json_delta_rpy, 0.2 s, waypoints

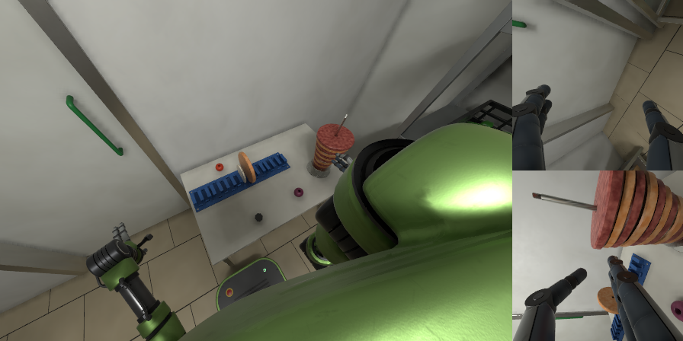R 341 -601 301, 99 -2 -16, -16 -25 -96, 31, tips 0 -24 146, 12 24 158, -12 24 158. L 477 335 183, 74 22 -64, -61 -17 -77, 126, tips 0 75 145, 12 -74 147, -12 -74 147. Base. Head -29 56. Camera 94 -35 922, 50 -27 -83, -48 -88 0

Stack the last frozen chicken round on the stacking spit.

{"right": {"position": {"x": 48.6, "y": 79.1, "z": 6.6}, "rotation": {"roll": -11.0, "pitch": 15.3, "yaw": 8.3}, "thumb": {"thumb_x": 0.0, "thumb_y": 1.2, "thumb_z": -1.2}, "index": {"index_x": 0.0, "index_y": -1.1, "index_z": 0.0}, "middle": {"middle_x": 0.0, "middle_y": 0.4, "middle_z": -0.1}}, "left": {"position": {"x": 0.4, "y": 0.7, "z": -0.4}, "rotation": {"roll": 0.0, "pitch": 0.7, "yaw": -0.1}}, "base": {"forward": 0.0, "left": 0.5, "turn_left": 0.0}, "head": {"pan": 0.7, "tilt": 0.3}}
